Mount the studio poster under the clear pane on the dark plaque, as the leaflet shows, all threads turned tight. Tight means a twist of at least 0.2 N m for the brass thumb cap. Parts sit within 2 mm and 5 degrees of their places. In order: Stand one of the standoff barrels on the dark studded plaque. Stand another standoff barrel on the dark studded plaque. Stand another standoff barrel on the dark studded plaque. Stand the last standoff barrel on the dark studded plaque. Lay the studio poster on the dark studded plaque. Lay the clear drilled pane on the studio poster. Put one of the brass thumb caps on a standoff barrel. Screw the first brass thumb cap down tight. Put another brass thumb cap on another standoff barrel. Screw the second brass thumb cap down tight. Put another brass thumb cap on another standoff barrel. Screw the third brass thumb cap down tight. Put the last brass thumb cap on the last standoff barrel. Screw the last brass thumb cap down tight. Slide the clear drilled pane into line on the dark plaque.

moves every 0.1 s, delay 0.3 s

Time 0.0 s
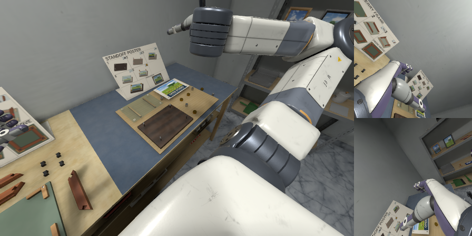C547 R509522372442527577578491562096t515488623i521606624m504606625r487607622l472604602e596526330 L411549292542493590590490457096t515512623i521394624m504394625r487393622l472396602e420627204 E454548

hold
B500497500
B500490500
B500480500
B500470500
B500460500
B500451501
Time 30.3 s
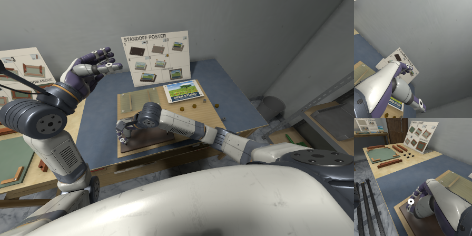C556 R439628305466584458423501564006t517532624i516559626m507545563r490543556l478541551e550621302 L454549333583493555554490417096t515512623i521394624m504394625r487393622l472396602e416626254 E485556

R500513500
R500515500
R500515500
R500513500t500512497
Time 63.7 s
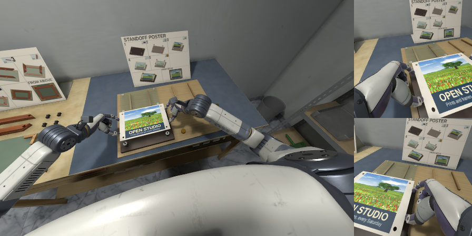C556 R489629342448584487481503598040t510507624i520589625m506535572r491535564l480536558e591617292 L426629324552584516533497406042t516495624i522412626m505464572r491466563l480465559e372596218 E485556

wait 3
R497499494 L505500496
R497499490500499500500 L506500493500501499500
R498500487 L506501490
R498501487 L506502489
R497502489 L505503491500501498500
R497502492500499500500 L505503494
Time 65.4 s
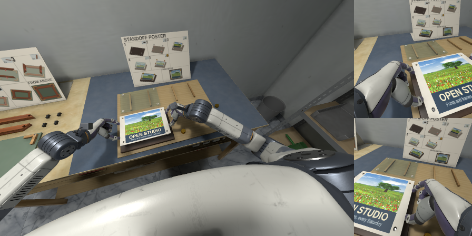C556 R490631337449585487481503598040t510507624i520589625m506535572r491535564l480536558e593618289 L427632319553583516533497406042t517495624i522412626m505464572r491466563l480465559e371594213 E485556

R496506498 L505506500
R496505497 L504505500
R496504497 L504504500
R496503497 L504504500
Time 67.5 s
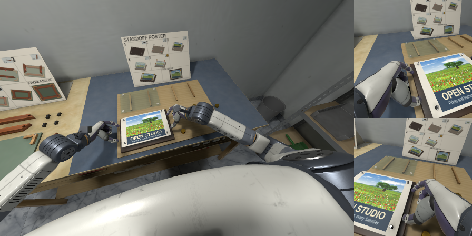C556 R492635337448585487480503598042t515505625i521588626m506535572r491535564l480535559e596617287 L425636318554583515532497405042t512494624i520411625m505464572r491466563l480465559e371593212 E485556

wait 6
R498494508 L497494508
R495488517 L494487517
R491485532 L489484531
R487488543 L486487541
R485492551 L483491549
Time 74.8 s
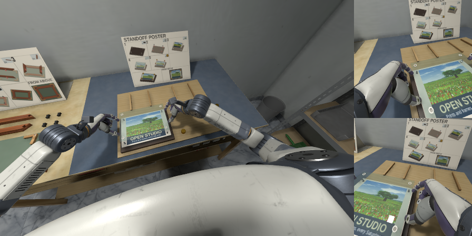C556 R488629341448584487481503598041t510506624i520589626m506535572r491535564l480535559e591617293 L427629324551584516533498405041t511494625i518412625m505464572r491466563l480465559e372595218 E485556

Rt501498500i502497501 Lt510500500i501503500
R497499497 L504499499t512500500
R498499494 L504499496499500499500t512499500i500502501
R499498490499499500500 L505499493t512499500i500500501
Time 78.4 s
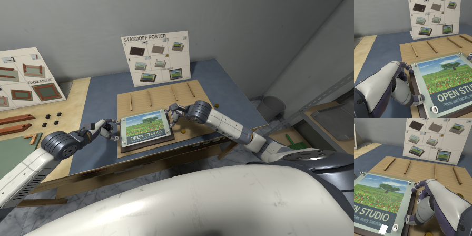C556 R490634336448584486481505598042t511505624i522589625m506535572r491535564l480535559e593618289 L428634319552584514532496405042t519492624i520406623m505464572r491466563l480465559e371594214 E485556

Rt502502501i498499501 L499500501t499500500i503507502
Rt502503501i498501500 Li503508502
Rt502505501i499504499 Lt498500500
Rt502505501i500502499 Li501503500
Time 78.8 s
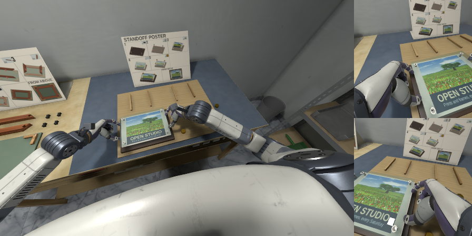C556 R490633336448584486481505598041t513505624i521586625m506535572r491535564l480535559e593618289 L428634319552584514533495406038t513490624i520411625m505464572r491466563l480465559e372594215 E485556

R500500500i502503499 L500500500i500498499
Rt502502500i502501500 Li499494498
Rt501498499i501500500 Li498491497
Rt501496499 Li497491497
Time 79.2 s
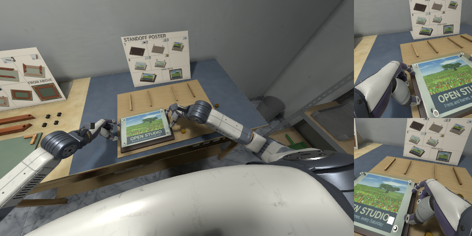C556 R490633336448584485480505598040t512507625i519588625m506535572r491535564l480535559e593618289 L427634319552584514533495406035t511490624i522416627m505464572r491466563l480465559e371594215 E485556

Li497493498
Li499499500
Rt501499500i500499501 Li501505502
Ri500498501 Li502507502
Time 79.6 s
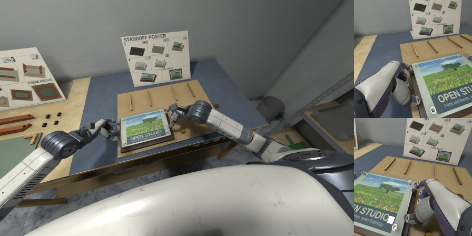C556 R490633336448584485481505598041t512507624i521589625m506535572r491535564l480535559e593618289 L427634319552584514533495406039t511490624i520408624m505464572r491466563l480465559e371594215 E485556

R500500500 Li502505502
Li502505501
Rt502501500i501499500 L500500501i503506501
Rt502502500i501501499 L500500501i503507501
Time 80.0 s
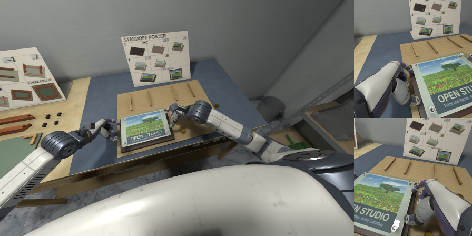C556 R490633336448584486481505598042t512505624i521588626m506535572r491535564l480535559e593618289 L427634319552584514532496406039t511490624i520409625m505464572r491466563l480465559e371594215 E485556

R500500499t502503500i501502499 Li503506501
Rt502504500 Li502504501
Rt502504501i501503500 Li502501500
R500500500 Li500499499
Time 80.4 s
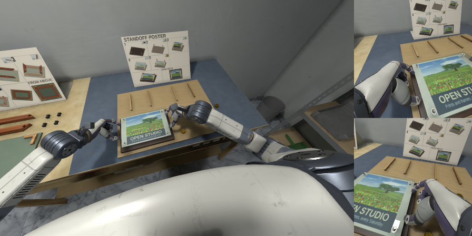C556 R490634336448584486481505598041t512505624i521587625m506535572r491535564l480535559e593618289 L427634319552584514533495406036t511490624i522414626m505464572r491466563l480465559e371594215 E485556

Li499497498
Li498495497
Li498495498
Rt502496499i499497500
Rt501493499i499496500 Li500500501
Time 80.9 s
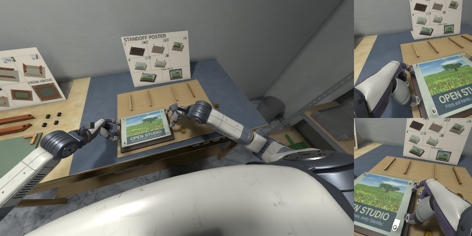C556 R490634336448584485481505598039t513509625i522590625m506535572r491535564l480535559e594618289 L427634319552584514533495406037t511490624i521413625m505464572r491466563l480465559e371594215 E485556

Rt501494499i499497500 Li501503502
Rt501496500
R501500500i500501500 L499500500
Rt501499500 L499500499i501503501
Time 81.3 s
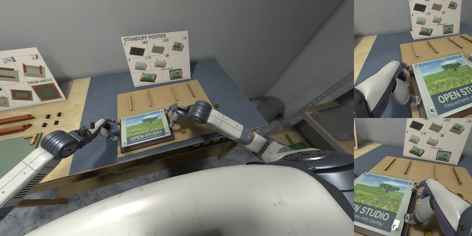C556 R490634336448584485481505598041t513506624i521588625m506535572r491535564l480535559e593618289 L427634319552584514532496406039t511490624i520408624m505464572r491466563l480465559e371594215 E485556

R502500500t502502500 Li501503501
R502501501t502505500 L499500500i501501500
Rt502507501 L499500500
R501502501t501502501 L499500500i500499499
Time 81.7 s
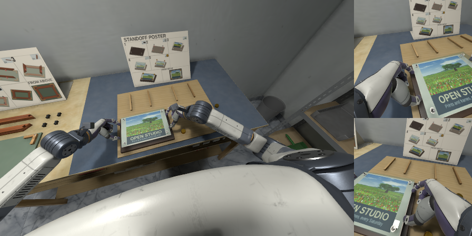C556 R490634336448584486481505598043t513503624i521588625m506535572r491535564l480535559e594618289 L427634319552584514532495406038t511490624i521412625m505464572r491466563l480465559e371594215 E485556

R502502500t500499500
R502502500 L499500500
R502502500t499495499
R502502501t499497500 L499500499
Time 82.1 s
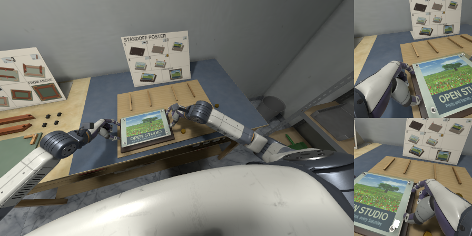C556 R491634336448584485481505598038t515509625i521588625m506535572r491535564l480535559e594618288 L427634319552584514532495406037t511490624i522413625m505464572r491466563l480465559e371594215 E485556

R502501501t500499500 L498500499
R503500501
R504499501 L497500500
R504499501t500501500 L497500500
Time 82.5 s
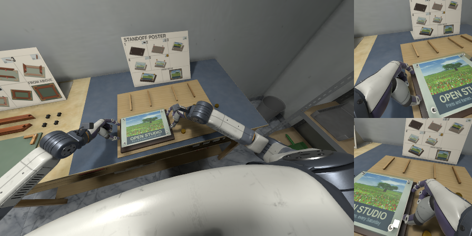C556 R492635337448584486481505598042t515504624i521588625m506535572r491535564l480535559e595618288 L426634319552584514532495406037t511490624i521412625m505464572r491466563l480465559e371594214 E485556

R503499501
L499500499
hold
hold
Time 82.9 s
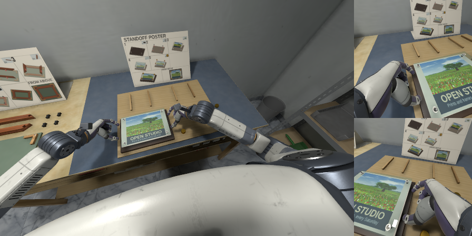C556 R493635337448584486481505598042t515505624i521588625m506535572r491535564l480535559e596617288 L425634319552584514532496406037t511490624i521412625m505464572r491466563l480465559e371593214 E485556

hold
R500498500502500500500 L502500500500497500500
R499496499503499500500 L503501500499495500500
R498494498 L504501501499495500500
R497494499 L503501501500497500500
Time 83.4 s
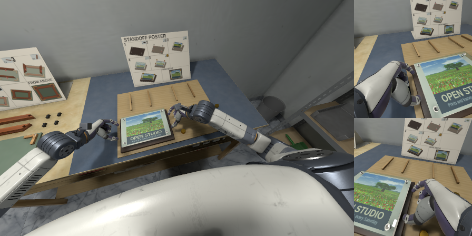C556 R493634337448584486481505598042t515505624i521588625m506535572r491535564l480535559e597617288 L425634319552584514532496406037t511490624i521412625m505464572r491466563l480465559e370592214 E485556

R496496500 L503501501
R496498499 L503501501
R496499499
R496499499 L503500501
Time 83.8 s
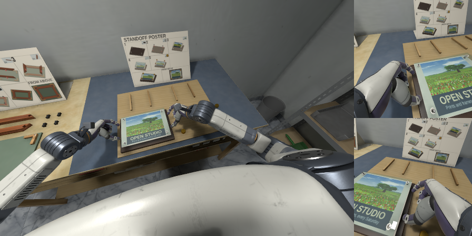C556 R493632337448585487480502598042t515505624i521588625m506535572r491535564l480535559e596617288 L426634319552584516538495408037t511490624i521412625m505464572r491466563l480465559e372595214 E485556

hold
R498500499 L502500501
R499500500 L502500500500499500500t506501500
Rt501501500 L502500500t511501500
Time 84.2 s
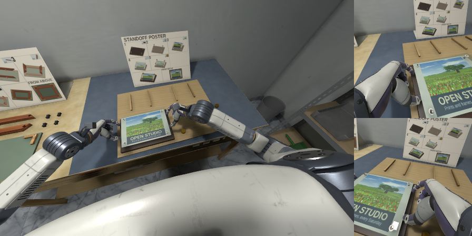C556 R491632337448585487480503598042t515505624i521588625m506535572r491535564l480535559e595617289 L427634319552584517538495408037t511490624i521412625m505464572r491466563l480465559e373596214 E485556

R499500501t502501501 L502500500t514502500
R499500501500499501500t502502501i501499501 L503499501
R499499501t502502501
Rt502501500i502497501 Lt513501500
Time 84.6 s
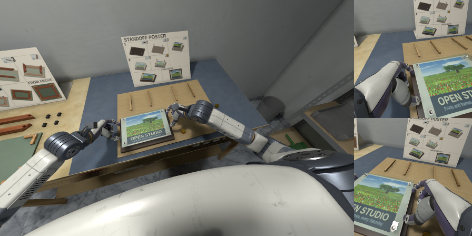C556 R491632337449585487480503598041t514506624i521588625m506535572r491535564l480535559e594618289 L428634319551584517539495408038t511490624i521412625m505464572r491466563l480465559e373597214 E485556

Rt501499500
Rt501496499i502498500
Lt513500501
hold
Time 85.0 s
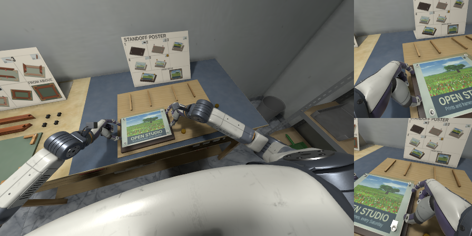C556 R491632337448585487479502598040t513507625i521588626m506535572r491535564l480535559e595617289 L428634319551584517538495408039t512492623i521412625m505464572r491466563l480465559e373597215 E485556

Rt503500500i500500499
Rt503501501i500502499
R499501499t502503501
Rt502503501
R500500499
Rt502501500i502498501 Lt513500500
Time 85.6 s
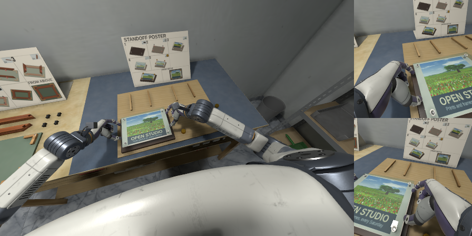C556 R491632337448585487479502598041t513506624i521589625m506535572r491535564l480535559e595617289 L428634319551584517538495408039t513492624i521412625m505464572r491466563l480465559e373597215 E485556

R500500499
hold
hold
hold
hold
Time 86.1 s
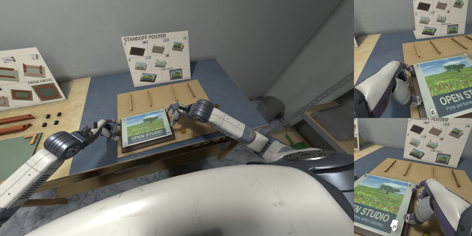C556 R491632337448585487479502598040t513507624i521589625m506535572r491535564l480535559e595617289 L428634319551584517538495408040t514492624i521412625m505464572r491466563l480465559e373597215 E485556

R499500498500500500500 L503500501500500499500
L503500501500501499500
R499500498500501500500 L503499501500502499500t513500500
L503499501500502499500
hold
Lt513500499
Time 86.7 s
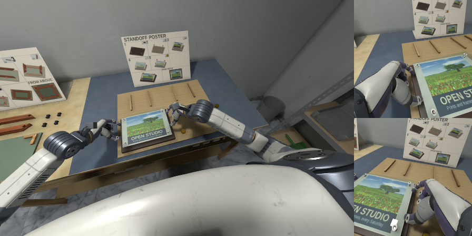C556 R491632337448585487480502598040t513508624i521589626m506535572r491535564l480535559e595617289 L427634319551584516536495407040t515493624i521412625m505464572r491466563l480465559e373597215 E485556

L503499500
hold
Lt512499500
hold
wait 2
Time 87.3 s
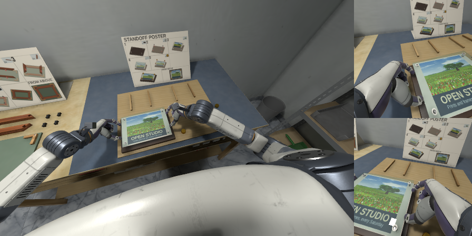C556 R491632337448585488481503598040t512508624i521589626m506535572r491535564l480535559e594618289 L427634319552584515534495406040t517493624i521412625m505464572r491466563l480465559e372596215 E485556

R500501498 L504500500
R500501498499500500500
R499501499 L503501500
R498501499
R499502499
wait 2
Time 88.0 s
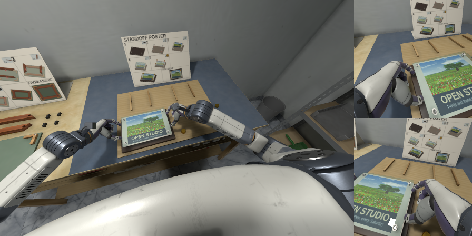C556 R491632337449585487481503598040t512508624i521589626m506535572r491535564l480535559e595618289 L427634319552584515534495406040t517493624i521412625m505464572r491466563l480465559e372596215 E485556

hold
R499501499
R499502499 L503501501
R499503499 Lt510499500
R499503499499500501500 L503501500
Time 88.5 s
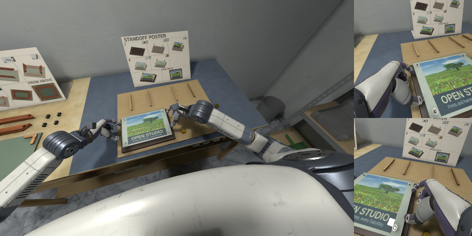C556 R491633337449585487481503598040t512508624i521589626m506535572r491535564l480535559e595618288 L427635319552584514534495406040t518493624i521412625m505464572r491466563l480465559e372596215 E485556

R499503499 L503501500
R499503499 Lt509499499
R499504499 L502501500
R500504499t502497500i499499500 L501501500t509499500
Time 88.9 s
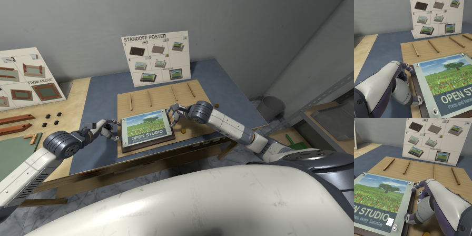C556 R491633337448585487481504598040t512508624i521589626m506535572r491535564l480535559e595618288 L427635319552584514534495406040t518493624i521412625m505464572r491466563l480465559e372596215 E485556

R500504499t501496500 L499501500t508499500
R500504499t501495500i498499500
Rt501496500i500499500 Lt506499500
R500500500 L500500500500500500500t504499500
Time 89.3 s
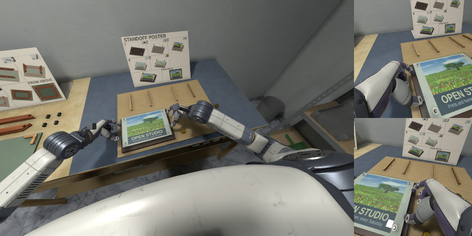C556 R491634337448584486481504598040t513507624i521589626m506535572r491535564l480535559e595618288 L427635319552584515534495406040t519493624i521412625m505464572r491466563l480465559e372596215 E485556

Ri501500500 Lt502499500
Lt501499500
Lt498499500
Lt497499500
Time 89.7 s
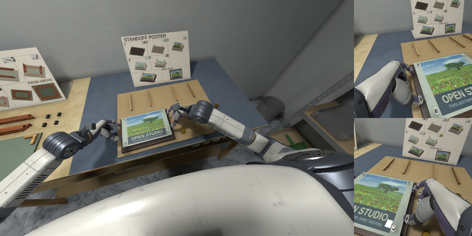C556 R492634337448584486481505598042t513505624i521588626m506535572r491535564l480535559e595618288 L426635319552584515534495406040t521493624i521412625m505464572r491466563l480465559e372595214 E485556

Rt501498500 Lt496499500
R500501499 Lt497499500
R500503499 Lt495498500
Lt495499500
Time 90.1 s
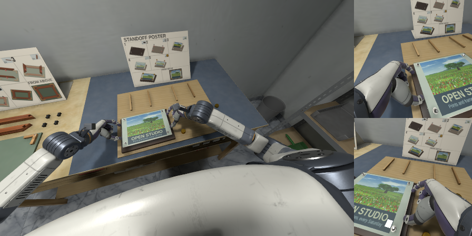C556 R491634337448584486481504598043t513504624i521588626m506535572r491535564l480535559e595618288 L427635319552584515534495406039t518492624i521412625m505464572r491466563l480465559e372595214 E485556

hold
R500500500t501498500
Lt499500499
hold
Rt501498500 Lt499500500
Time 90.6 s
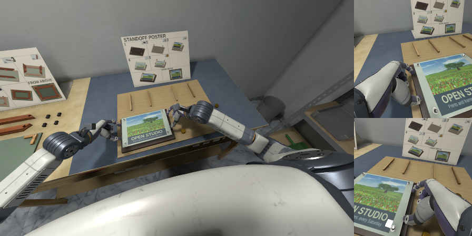C556 R491634337448584486481504598043t514504624i521588626m506535572r491535564l480535559e595618288 L426635319552584515534495406038t512491624i521412625m505464572r491466563l480465559e372595214 E485556

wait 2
R499501499
R499503499t501498500 L499500499
R500503499 L498499499
R502503500 L496499499
R504502500t501498500 L495499499
R505501501t501498500 L494499498
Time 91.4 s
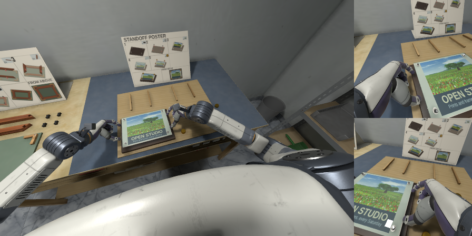C556 R492634337448584486481504598045t514502624i521588626m506535572r491535564l480535559e595618288 L426635319552584515534495406038t511491624i521412625m505464572r491466563l480465559e372595214 E485556

R505499501 L495498499
R504499501t498499500 L497498499
R502499501t496500500 L498499500
Rt496500499
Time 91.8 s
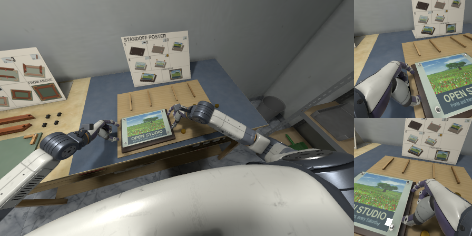C556 R493635337448584486481504598046t515500625i521588626m506535572r491535564l480535559e596617287 L425635318552584515534495406038t511491624i521412625m505464572r491466563l480465559e371593213 E485556

hold
hold
hold
R503500498501496499500t503512501i494489500m500508502r499505502l499504501 L493495497500499500500
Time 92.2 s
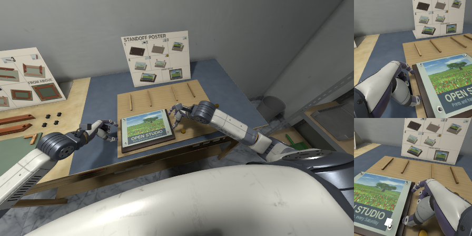C556 R494634337448584486481504598047t512500624i521588626m506535572r491535564l480535559e597617287 L424635318552584515534495406038t511491624i521412625m505464572r491466563l480465559e370592213 E485556

R506500496503493497500t503514501 L485490494501497499500
R508499494505488495500t503513501i495490500 L477486491501496499500
R508499492506485494500t501509500 L475485490502495499500
R508499492507483493500t501502499i500495499m500501500l500500499 L474485489502494499500
R507499493507482493500t500501500i500499500 L475487489502494498500
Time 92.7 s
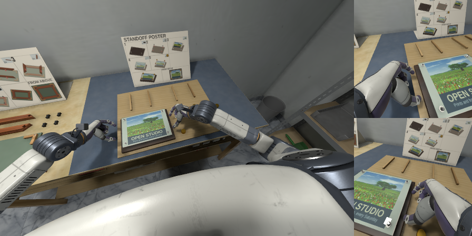C556 R495634337450585485477503597038t514508624i516580626m506541573r490539565l479538560e599615287 L421633317552584516536495407038t511491624i521412625m505464572r491466563l480465559e369589211 E485556

R507499494507482493500i500499500 L476488489501494498500
R507499494507482493500t500505500i500496500m500500499r500500499 L478489490502494499500
R506500493507482493500t500503500i500501500m500500501r500500501e505491505 L481489490502494499500e492420513
R506500494507482493500t500502500m500500501l500500501e508485509 L482490490502495498500e498429513
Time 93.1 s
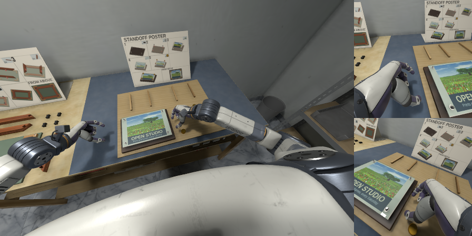C556 R498634334462591484456497590029t515515624i515574625m506544574r490540566l479539559e604609290 L411627313552583522543497410038t511491624i521412625m505464572r491466563l480465559e365573205 E485556

R506501494507483493500m500500501r500500501 L479489489501494498500
R507500494507483493500 L479490488501493498500
R506500492507482493500 L478489488502493498500
R506501493507482493500 L477489488502494498500
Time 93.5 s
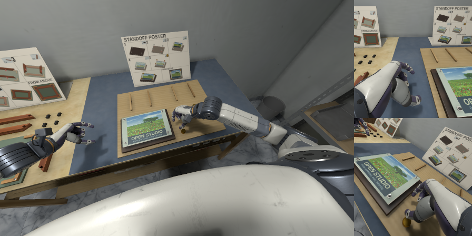C556 R501634331474596485435495576027t515518624i515575625m506544574r490540566l479539559e607604293 L403623310551581528550499413038t511491624i521412625m505464572r491466563l480465559e362545208 E485556

R506502493507482493500 L477489488502494498500
R507503493507483493500 L476489488501494499500
R508504492507484493500 L475488488501494499500
R507505492506485494500 L475488487501495499500
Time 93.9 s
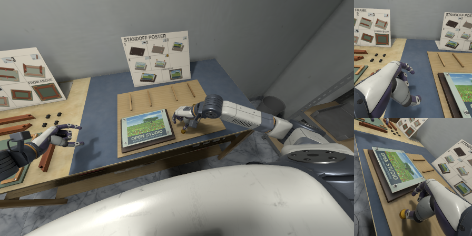C556 R504635329487599490418495557028t515517625i515576626m506544574r490540566l478539560e610598297 L394618305551579535557499418038t511491624i521412625m505464572r491466563l480465559e364535203 E485556

R506505494504489496500 L479489490502496499500
R504504496502494498500 L484492493501497499500
R503503498 L490495496
L494498497500499500500
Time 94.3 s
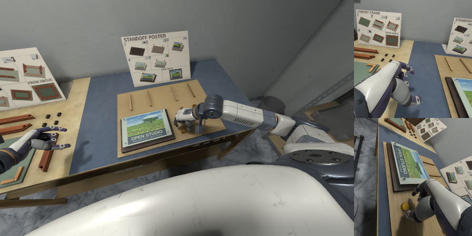C556 R508636326498600498407499537028t515517625i515576626m506544574r490540566l478539560e611595298 L384613301549577540563500423038t511491624i521412625m505464572r491466563l480465559e368530196 E485556

hold
hold
L500500500
hold
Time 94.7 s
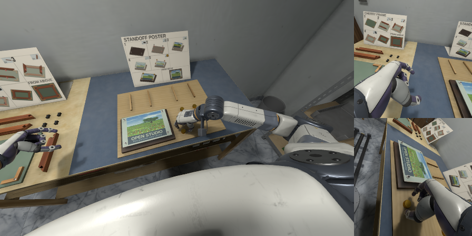C556 R509637325500600500405500532028t515517625i515576626m506544574r490540566l478539560e612594298 L380611299549577542566500424038t511491624i521412625m505464572r491466563l480465559e369528192 E485556

hold
R500504500t500506500i500495500
R500507500
R500510499i500495500
R500511500t500505500i500495500
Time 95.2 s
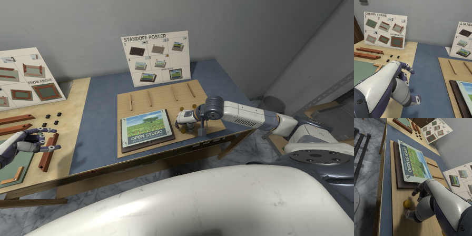C556 R509637325500600500405500532028t515517625i515576626m506544574r490540566l478539560e612594298 L379611298548577542566500425038t511491624i521412625m505464572r491466563l480465559e370528192 E485556

R500510500t500504500i500495500
R500507500t500505500i500494500
Rt500505500i500494500
Rt500501500i500494500
